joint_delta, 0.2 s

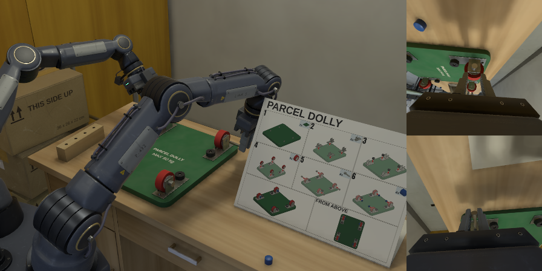R joints -3 54 -31 42 19 86 -107, 636 -286 815, 0 24 -97, -100 1 0, 14. L joints 8 59 33 47 -8 76 -79, 644 55 846, -1 -65 -76, 100 -1 0, 28. Torso joints 337. Base. Camera -412 -912 1550, 70 52 -50, 59 -81 -2

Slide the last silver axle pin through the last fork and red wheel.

R501497501482498519505486 B500500500
